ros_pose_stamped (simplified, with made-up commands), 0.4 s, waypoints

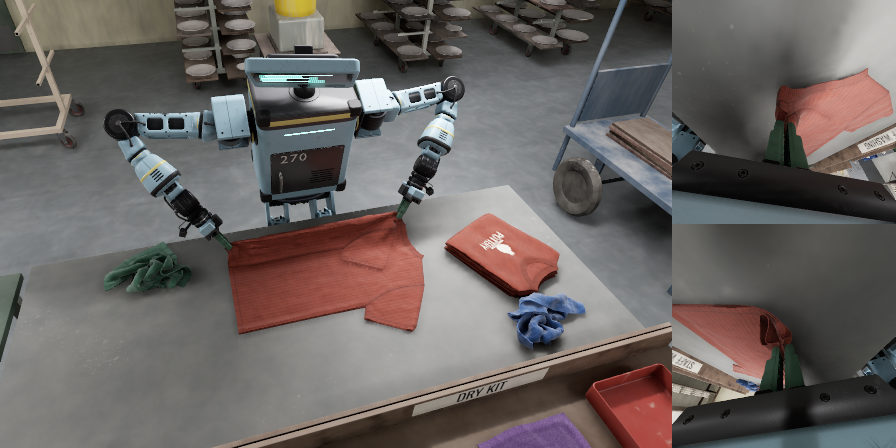R 240 -321 881, 29 54 -79, -94 -1 -35, 5. L 233 320 879, 30 -54 -79, 94 1 35, 4. Base. Camera 1445 -306 2004, -72 22 -66, 28 96 3
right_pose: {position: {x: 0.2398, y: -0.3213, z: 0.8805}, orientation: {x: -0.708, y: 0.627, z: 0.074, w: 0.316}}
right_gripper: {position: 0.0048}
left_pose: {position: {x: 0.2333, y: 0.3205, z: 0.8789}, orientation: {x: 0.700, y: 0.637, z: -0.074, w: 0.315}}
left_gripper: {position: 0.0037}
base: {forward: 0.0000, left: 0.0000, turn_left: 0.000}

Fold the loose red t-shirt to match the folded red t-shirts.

right_pose: {position: {x: 0.2012, y: -0.3204, z: 0.8520}, orientation: {x: -0.711, y: 0.621, z: 0.046, w: 0.328}}
right_gripper: {position: 0.0000}
left_pose: {position: {x: 0.1968, y: 0.3215, z: 0.8502}, orientation: {x: 0.702, y: 0.631, z: -0.046, w: 0.326}}
left_gripper: {position: 0.0000}
base: {forward: 0.0001, left: 0.0000, turn_left: 0.000}
